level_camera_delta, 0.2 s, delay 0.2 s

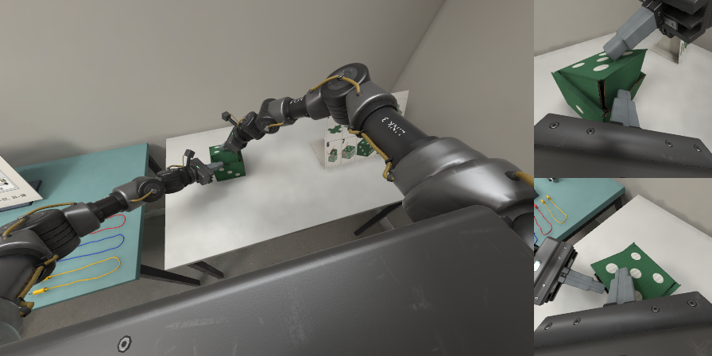R -184 580 533, -68 71 18, 26 0 97, 0. L -200 627 476, 63 43 65, 72 0 -69, 0. Base. Camera 756, 0 84 55, 100 0 0

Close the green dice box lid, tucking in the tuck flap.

R505514499500501499501 L446466459488495510550 B500500500
